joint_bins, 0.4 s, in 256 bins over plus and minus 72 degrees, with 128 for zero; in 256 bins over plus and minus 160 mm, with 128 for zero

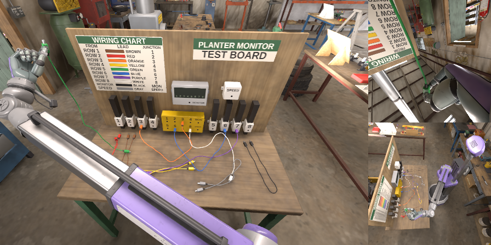R joints -51 103 290 -117 -58 -24, 714 518 1492, 47 -62 63, 81 59 -2, 0, tips 15 38 121, 16 62 122, 7 32 70, -8 28 64, -17 31 56. Torso joints 705. Base. Camera 38 158 1691, 73 -14 -67, -19 -98 0

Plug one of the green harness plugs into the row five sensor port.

130 138 136 126 143 121 0 128 128 128 128 128 128 128 128 128 128 128 128 128 128 128 128 128 128 128
